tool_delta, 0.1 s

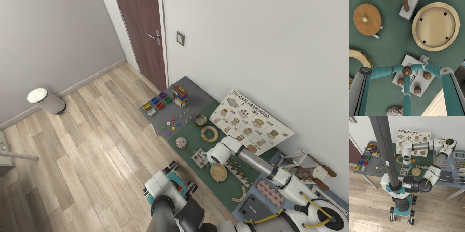R 235 907 136, 7 99 10, -77 12 -63, 18, tips 0 -15 199, 14 8 199, -13 8 199. Base. Camera 1774, 0 89 45, 100 0 0

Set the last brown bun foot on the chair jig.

R499503505500500497485t500509497i487493495m514492495 B500500500
